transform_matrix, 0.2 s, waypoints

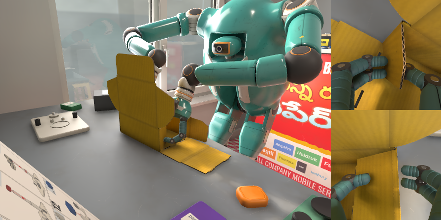R 551 -113 65, 58 5 -81, 5 -100 -2, 48, tips 0 -34 129, 12 31 130, -12 31 130. L 550 64 18, 52 -1 -85, 38 -89 25, 0, tips 0 12 129, 12 -5 130, -12 -6 130. Base. Camera 982 539 344, -64 -70 -32, -74 68 0
right matrix: 0.811 0.054 0.583 0.551 0.030 -0.998 0.050 -0.113 0.585 -0.023 -0.811 0.065; gripper: 0.048; thumb: 0.000 -0.034 0.129; index: 0.012 0.031 0.130; middle: -0.012 0.031 0.130
left matrix: 0.764 0.382 0.519 0.550 0.454 -0.891 -0.013 0.064 0.457 0.246 -0.855 0.018; gripper: 0.000; thumb: 0.000 0.012 0.129; index: 0.012 -0.005 0.130; middle: -0.012 -0.006 0.130
base: 0.000 0.000 0.000

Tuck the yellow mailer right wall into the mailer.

right matrix: 0.812 0.053 0.581 0.552 0.033 -0.998 0.044 -0.114 0.583 -0.016 -0.812 0.057; gripper: 0.040; thumb: 0.000 -0.029 0.130; index: 0.012 0.027 0.131; middle: -0.012 0.027 0.131
left matrix: 0.768 0.377 0.517 0.551 0.452 -0.892 -0.023 0.063 0.452 0.251 -0.856 0.017; gripper: 0.001; thumb: 0.000 -0.003 0.119; index: 0.012 0.002 0.128; middle: -0.012 0.006 0.122
base: -0.001 -0.001 0.000
